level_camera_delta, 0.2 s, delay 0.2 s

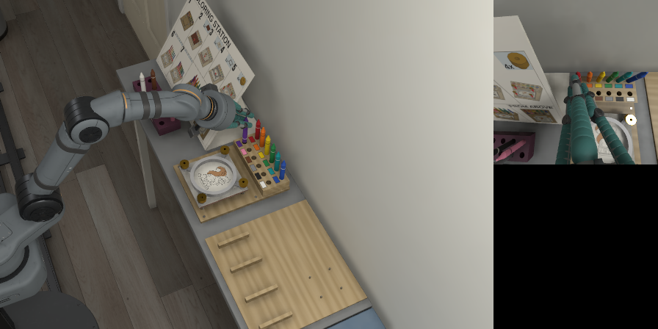R 51 1303 1111, 53 72 45, 83 -34 -44, 17. Base. Camera 2295, 3 81 59, 100 -4 0

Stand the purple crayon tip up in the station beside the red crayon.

R500509500500500500494
